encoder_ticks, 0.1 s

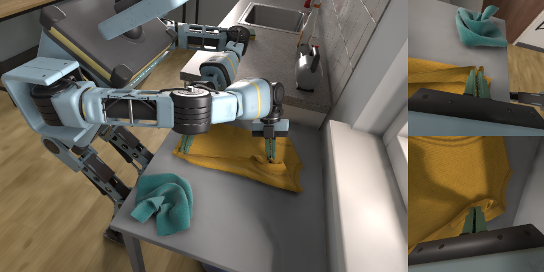R joints 130 -6 -107 59 -99 89 -23, 634 -4 839, 30 -34 -89, 95 2 31, 3. L joints 124 25 -106 127 -120 31 28, 357 -85 832, 1 -75 -66, -100 -2 0, 5. Torso joints 314. Base. Camera 564 -642 1437, -19 72 -67, 94 32 8
3530,1978,825,2716,920,3058,1790,3,3458,2337,839,3499,679,2398,2365,5,314,0,0,2048

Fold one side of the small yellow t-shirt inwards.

3529,1972,825,2709,919,3058,1790,1,3458,2340,838,3500,681,2396,2362,7,314,0,0,2048
